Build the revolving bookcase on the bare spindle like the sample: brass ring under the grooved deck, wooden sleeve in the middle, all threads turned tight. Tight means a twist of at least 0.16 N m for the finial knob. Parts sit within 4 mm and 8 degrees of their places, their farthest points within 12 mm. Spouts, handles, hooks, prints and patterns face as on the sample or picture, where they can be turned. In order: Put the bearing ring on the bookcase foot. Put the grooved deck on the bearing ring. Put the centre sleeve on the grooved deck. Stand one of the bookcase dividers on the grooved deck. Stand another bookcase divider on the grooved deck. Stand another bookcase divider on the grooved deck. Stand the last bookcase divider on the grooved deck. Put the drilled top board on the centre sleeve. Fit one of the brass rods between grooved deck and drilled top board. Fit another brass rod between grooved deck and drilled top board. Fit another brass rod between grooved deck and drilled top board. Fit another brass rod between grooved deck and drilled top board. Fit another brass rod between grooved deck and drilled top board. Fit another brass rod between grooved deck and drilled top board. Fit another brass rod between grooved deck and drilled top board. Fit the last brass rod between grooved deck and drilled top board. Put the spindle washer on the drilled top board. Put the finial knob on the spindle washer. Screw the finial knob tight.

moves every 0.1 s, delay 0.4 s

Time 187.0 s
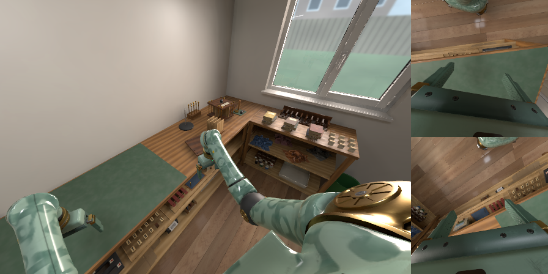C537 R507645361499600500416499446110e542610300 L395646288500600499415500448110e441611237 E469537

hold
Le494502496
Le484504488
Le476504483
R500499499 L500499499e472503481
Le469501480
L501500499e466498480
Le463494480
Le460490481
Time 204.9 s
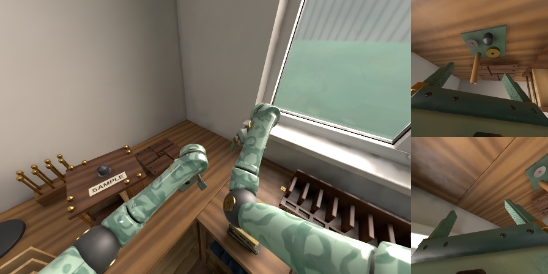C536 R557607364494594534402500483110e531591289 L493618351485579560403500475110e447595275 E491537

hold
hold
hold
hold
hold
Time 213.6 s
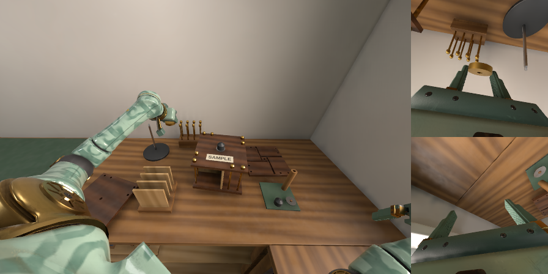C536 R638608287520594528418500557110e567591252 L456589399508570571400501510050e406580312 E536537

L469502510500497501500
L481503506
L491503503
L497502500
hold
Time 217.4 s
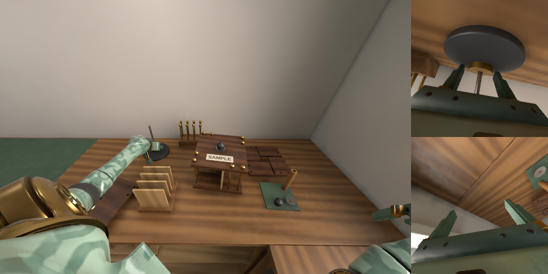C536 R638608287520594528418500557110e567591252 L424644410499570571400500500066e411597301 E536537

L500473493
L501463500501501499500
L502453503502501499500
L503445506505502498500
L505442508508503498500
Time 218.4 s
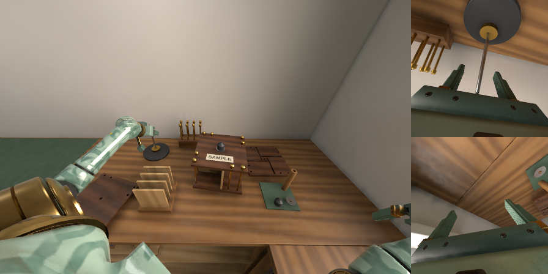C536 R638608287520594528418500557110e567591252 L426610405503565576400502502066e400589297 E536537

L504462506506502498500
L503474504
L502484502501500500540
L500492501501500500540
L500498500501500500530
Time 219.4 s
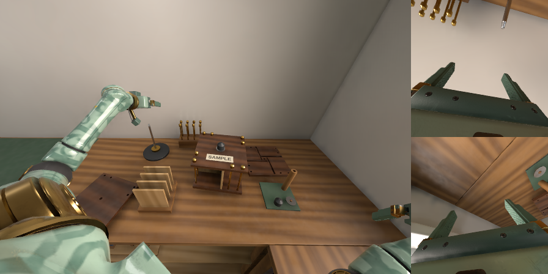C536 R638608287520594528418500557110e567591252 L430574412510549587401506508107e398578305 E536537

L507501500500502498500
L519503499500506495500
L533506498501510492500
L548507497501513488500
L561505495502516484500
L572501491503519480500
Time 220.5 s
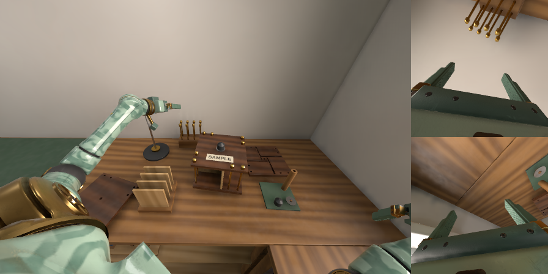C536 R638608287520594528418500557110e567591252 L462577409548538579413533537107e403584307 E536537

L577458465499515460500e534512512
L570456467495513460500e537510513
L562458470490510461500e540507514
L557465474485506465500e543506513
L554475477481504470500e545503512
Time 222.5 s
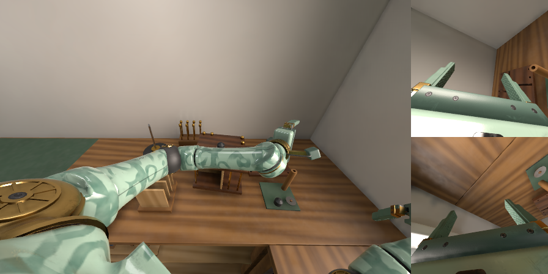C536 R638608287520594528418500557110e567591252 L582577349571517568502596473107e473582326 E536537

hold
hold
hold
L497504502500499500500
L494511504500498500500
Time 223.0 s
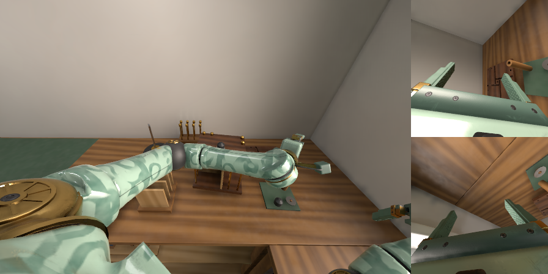C536 R638608287520594528418500557110e567591252 L584586340568535564484593466107e478578327 E536537

L488520509502494501500
L483529513504490501500
L478537517505486502500
L476541519505484502500
L475543519506483502500e499516489
L476544518506484502500e502515488
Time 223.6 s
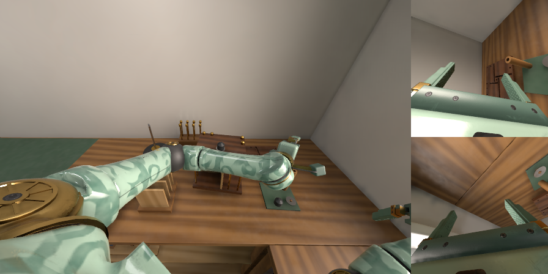C536 R638608287520594528418500557110e567591252 L581591342566535567485593467107e476580326 E536537

L479543515506485502500e505516486
L483542511504488502500e507516484
L489537506502493501500e506513486
L495530502501497501500
L498521500
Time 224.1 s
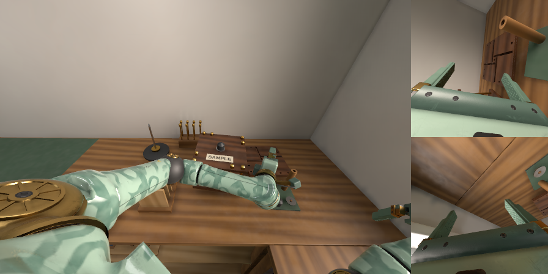C536 R638608287520594528418500557110e567591252 L569612352544529585490596473107e475589321 E536537

L500512500
hold
L500501499
hold
hold
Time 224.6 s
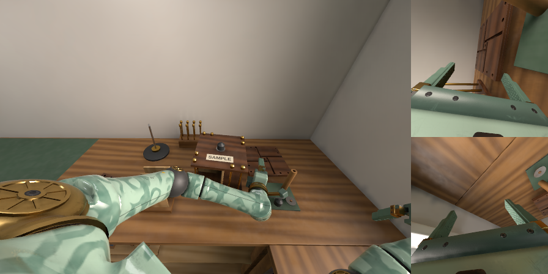C536 R638608287520594528418500557110e567591252 L564630355532526591491597476107e477596315 E536537

hold
L501503502
L501507504
L502510505
L503509507500500499500
L504505510
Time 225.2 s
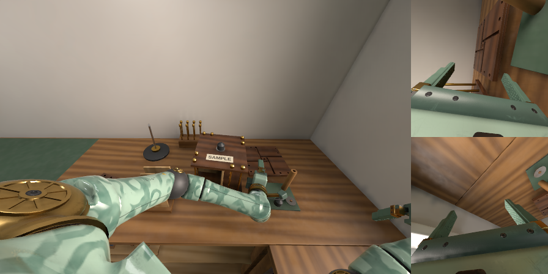C536 R638608287520594528418500557110e567591252 L564632355533526591491597476107e478596314 E536537

L505502512
L505499513
L505499513
L505499513
L505499513
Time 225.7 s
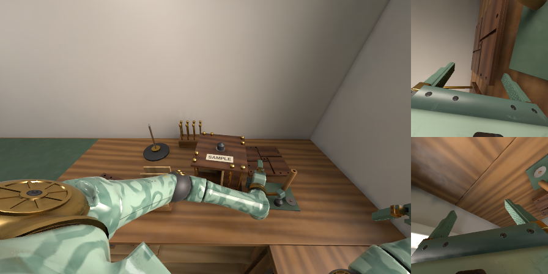C536 R638608287520594528418500557110e567591252 L566636358533526591492597476107e480597312 E536537

L504499511e505495503
L503500508e504495503
L501499505e502497502
hold
hold
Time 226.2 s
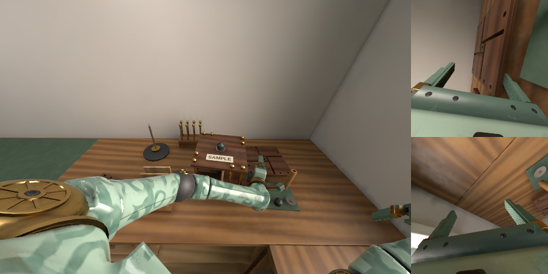C536 R638608287520594528418500557110e567591252 L569636366533526591492597476107e483595312 E536537

L500500499500500500460
L500500499500500500460
L500499500500500500460
L499498500500500500460
L499499500500500500460
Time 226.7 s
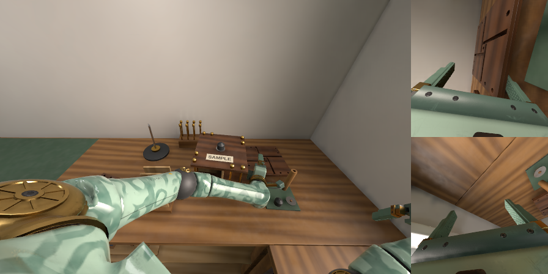C536 R638608287520594528418500557110e567591252 L569636368533526591492597476108e484594312 E536537

L500499499500500500467
hold
hold
hold
hold
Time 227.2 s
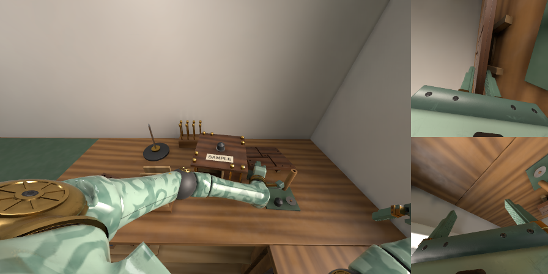C536 R638608287520594528418500557110e567591252 L569636368533526591492597476023e484594312 E536537

hold
hold
R499494500 L499500500498500502500
R499487500e505498500 L499498500500500501500
R500475500e510494501 L499493500502500500500
R501465500e511484508 L500488500505500499500
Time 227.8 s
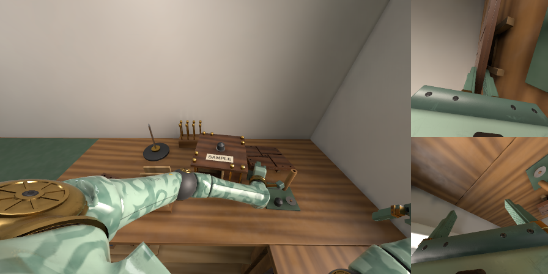C536 R638608287520594528418500557110e567591252 L569635368533523591494597478016e485594312 E536537

R504457504e510471516 L501482500509500497500
R508456509 L501479500512501495500
R517464517500501500500 L501480500512501495500
R526476525 L500482500511500496500
R531488531 L501483499508500497500
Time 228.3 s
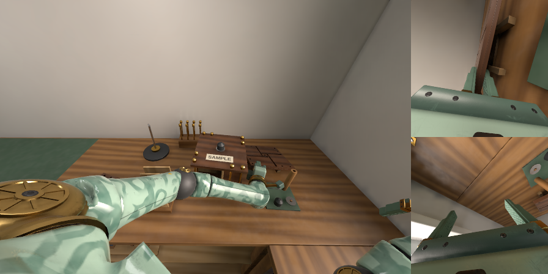C536 R638598287520594528418500557110e570587253 L569634368533522592493598479016e484594313 E536537

R532496532 L501484498506500497500
R527499527 L500483494504501498500
R521499522 L501482487503502498500
R514500515 L502478480502503498500
R509500509 L502475474501503498500e493496507
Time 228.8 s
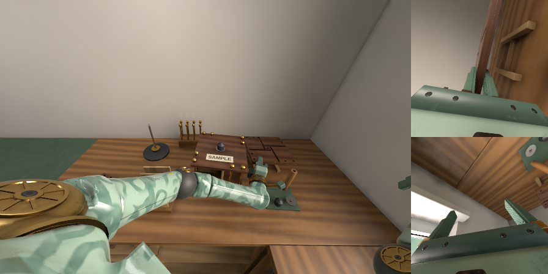C536 R648583297520594527418501558110e584573256 L570625368535504594498600496016e484594313 E536537

R504500505 L501470467501505499500e490495509
L498465463502506499500e487496510
L492462462502508499500e482497511
R499499499 L486460465501509499500e477495513
L478461474501512499500e466489518
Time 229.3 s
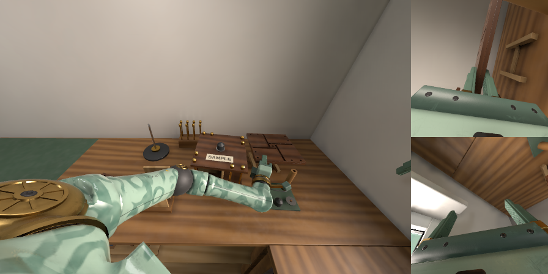C536 R658583308520594527418501558110e593561255 L570616360538502593500600498016e481593315 E536537

L471463484501515498500e455483522
L464467495501514498500
L459470503501511498500
L455473509502510498500
L453476513502512498500
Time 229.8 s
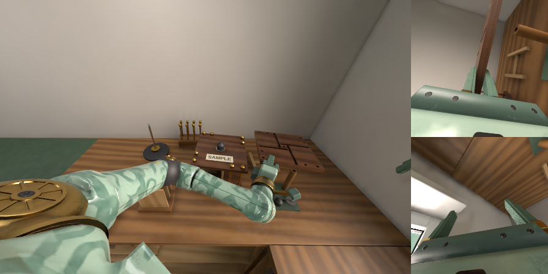C536 R658583309520594528418500558110e593561255 L565598343552504585498600496016e469589323 E536537

L453480516501515498500
R499499499 L453482518500516498500
L453485518500515498500
L452486518501513497500
L455491518501512497500
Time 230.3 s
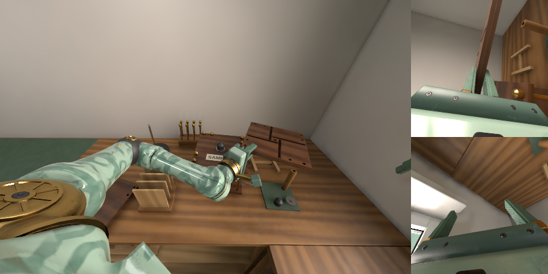C536 R659583309520594528418500558110e593561255 L544584344572505569497600497016e437575331 E536537

L459496517501511498500
L466499515500509499500
L472501513500507500500
L477501512500505499500
L479501510500504498500
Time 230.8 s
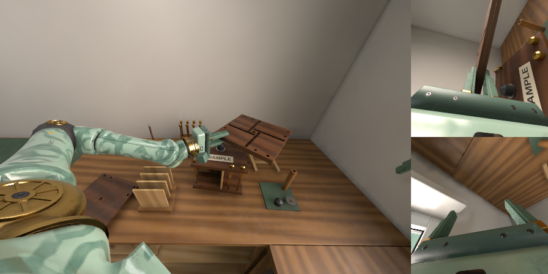C536 R659583309520594528418500558110e593561255 L521577353589503545498600497016e402556319 E536537

L484500508500503498500
L489500505500502498500
L494499503
L498498501500500498500
hold
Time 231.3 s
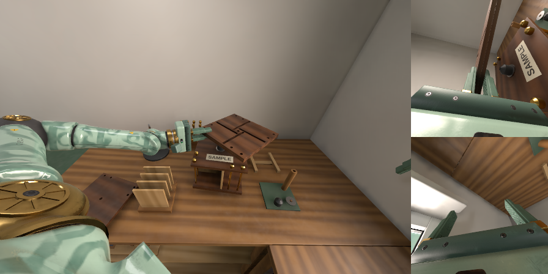C536 R659583309520594528418500558110e593561255 L507578358595504531497600498016e394548312 E536537

L500497500500500497500
hold
hold
hold
B499501500
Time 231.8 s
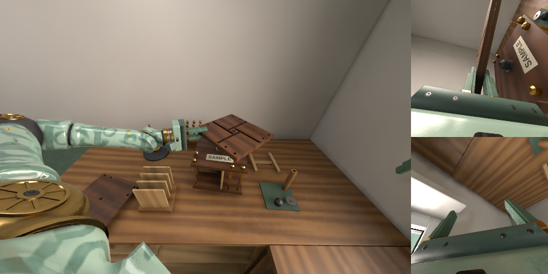C536 R659583309520594528418501558110e593561255 L504579360596504529496600498016e393547311 E536537

B497504499
B494509498
B491515497
L498498499500500497500 B488520496
B486523495
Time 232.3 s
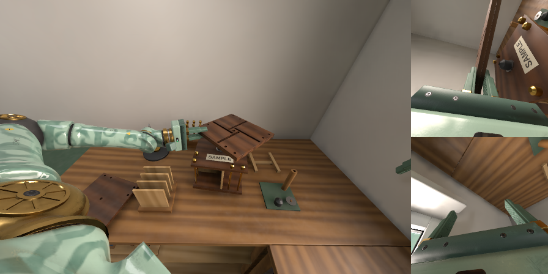C536 R658583309520594528418500558110e593561255 L504579360596504529497600497016e393547311 E536537

B483527494
L500497499 B481531493
B479535492
B477537492
B476540491
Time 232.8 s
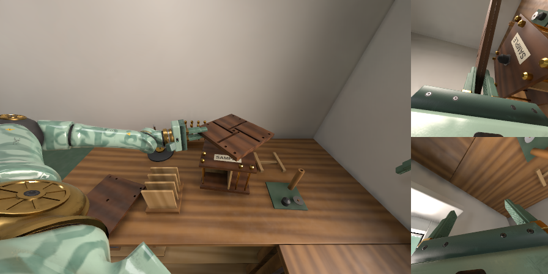C536 R659583309520594528418500558110e595561255 L504579360596503529498600497016e395548311 E536537

B475542491
B474543490
B473544490
B473544490
B473544491
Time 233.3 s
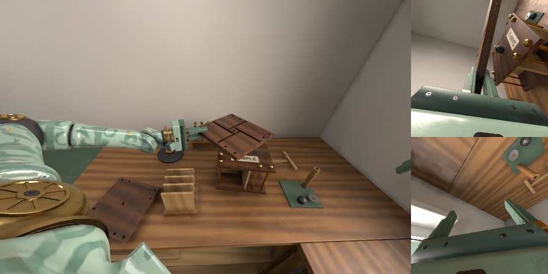C536 R658583309520594528418500558110e596561255 L504578360596503529498600497016e395548311 E536537

B473543491
B474542491
B476539491
B477537492
B479534493
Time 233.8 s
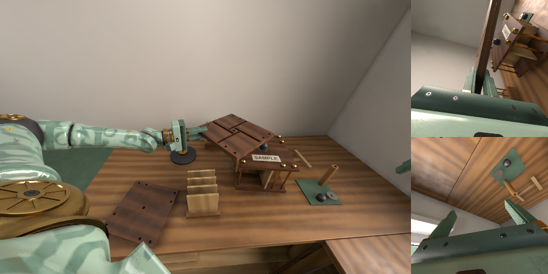C536 R659583309520594528418500558110e596561255 L504579360596503529498600497016e396548311 E536537

B481531493
B483528494
B485524495
B488519496
B492514497
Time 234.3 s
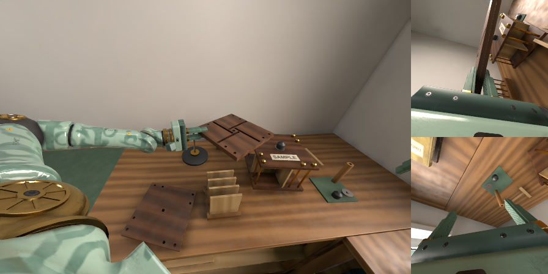C536 R659583309520594528418501558110e595561255 L504579360596503529498600497016e395548311 E536537

B495509498
B497505499
hold
hold
hold
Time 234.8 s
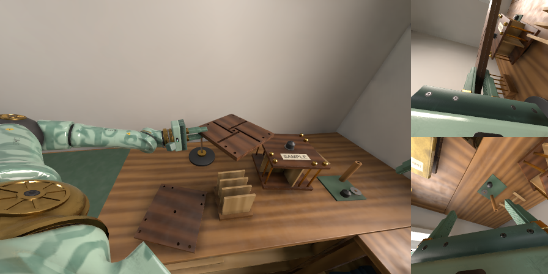C536 R659583309520594528418501558110e594561255 L504578360596503529498600497016e394548311 E536537

hold
hold
L499498499
R500500499
R500503499e497502503 Le499501499
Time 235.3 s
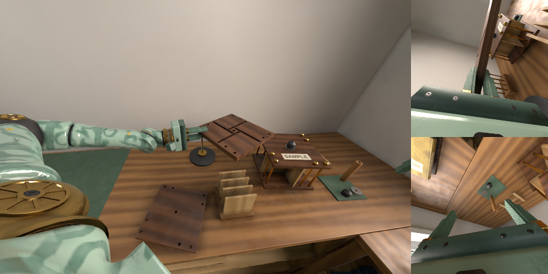C536 R659583309520594528418501558110e593561255 L504579360596503529498600497016e393547311 E536537

R500507499e496505506 L500497499e499503499
R499509500e495509507 Le498504498
R500511500e496512507 Le498506498
R500513500e497515508 Le498507498
R500516500e497518508 Le497508497
R500518499e497520509 Le497509497
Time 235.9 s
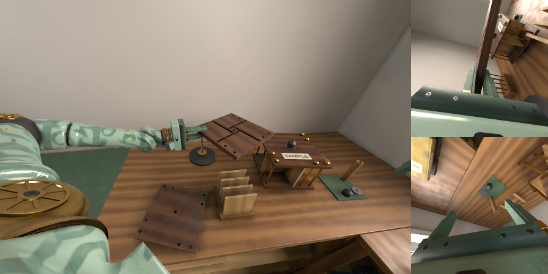C536 R658583308520594528418500558110e592560255 L504577359596503529498600497016e393546311 E536537

R500519499e497522509 Le497509496
R499520499e497523509 Le498510496
R500521499e497523509 L500496499e498509496
R500521499e497523509 Le498509496
R499522499e498524509 Le499509496
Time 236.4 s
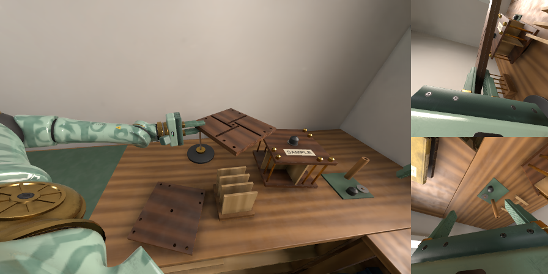C536 R656584305520594528418500557110e588560256 L502569356596503529498600497016e390541306 E536537

R499520500e498523509 Le499509496
R499519500e498522509 L499498500e500508496
R500518499e499522509 Le500508496
R500517499e499522509 Le501508495
R500515499e500521510 Le501507495
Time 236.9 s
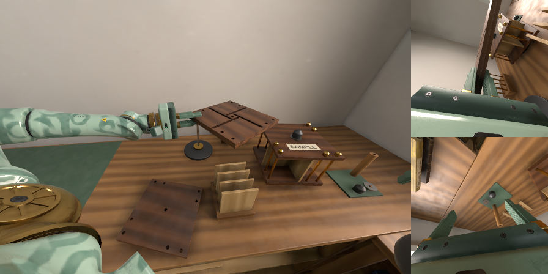C536 R653585301520594528418500558110e583563257 L499558352596503529498600497016e386535301 E536537

R500512499e500520510 L500498500e502507495
R499510499e500515508 Le502506496
R499508499e499510505 Le501505497
R499504499e499506503 Le500505498
hold
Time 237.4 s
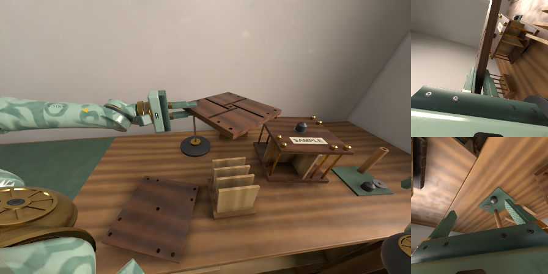C536 R650584297520594528418500557110e579564258 L496548348596503529498600497016e383528294 E536537

R500500499
hold
hold
hold
L498499502
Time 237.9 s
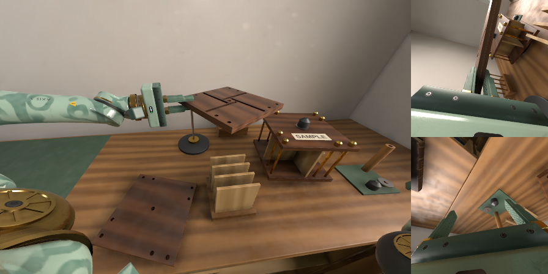C536 R648581294520594528418501557110e577564258 L494542345596503529498600497016e382523290 E536537

L496499504
L493500507
L491502511
L487503516501500498500e502498502
L484504520e502498503
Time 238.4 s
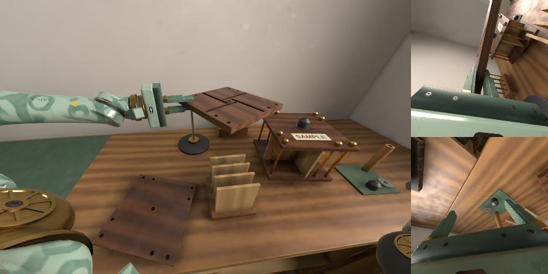C536 R648581294520594528418501558110e577564258 L494542346596503529498600497016e382524290 E536537

L480505524501500498500e502500504
L477505528501500497500e502503507
L474507533501500497500e503506510
L472508536e503510512
L472509535501500498500e503514513
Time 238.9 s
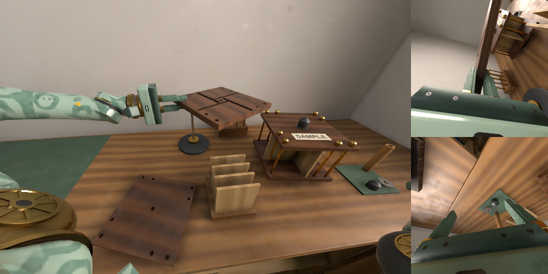C536 R648581294520594528418501558110e577564258 L487545353596503528498600498016e384521291 E536537

L473508534e504517515
L476507531501499497500e504518514
L479505527501499497500e504518513
L483503523501500497500e503519510
L486502519e503519510
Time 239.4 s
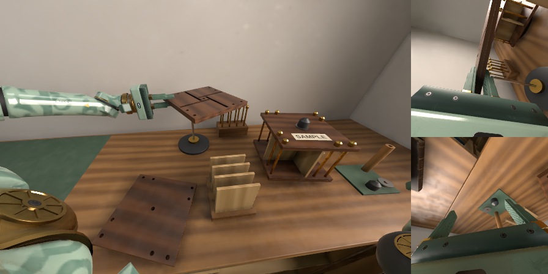C536 R648581294520594528418501558110e577564258 L473550370597502525498600499016e386523296 E536537

L489502516
L491502512501500497500
L495502506
L498502502
L500499500500499498500
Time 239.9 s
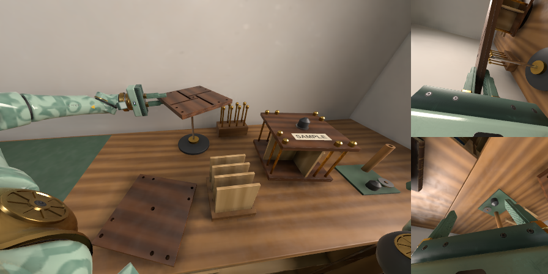C536 R648581294520594528418501558110e577564258 L463554383597501525499600500016e388532303 E536537

L500498499
hold
hold
hold
hold
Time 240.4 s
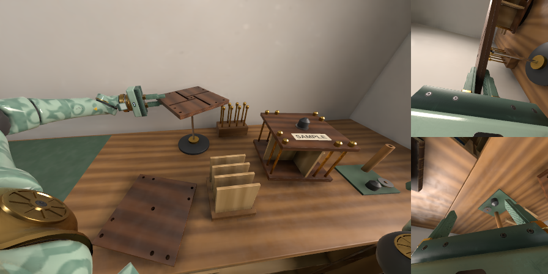C536 R648581294520594528418501558110e577564258 L461556386597500525500600501016e389536305 E536537

hold
L500497499
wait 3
L500499498
L500502498
L500506498500501498500
L500509498
L500509499
L500508500
L500505500
